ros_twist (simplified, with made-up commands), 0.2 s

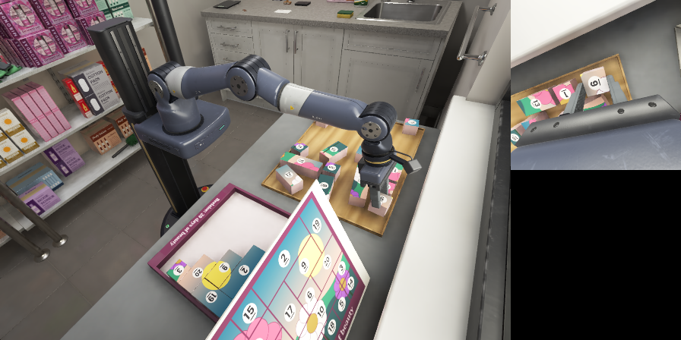R 808 -9 77, 24 -2 -97, -8 -100 0, 42. Base. Camera 843 -542 653, -46 55 -69, 82 56 -10

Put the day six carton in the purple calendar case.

twist: {linear: {x: -0.043, y: -0.024, z: 0.101}, angular: {x: -0.01, y: 0.00, z: -0.13}}
gripper: {position: 0.032}
cmd_vel: {linear: {x: 0.000, y: 0.000}, angular: {z: 0.00}}
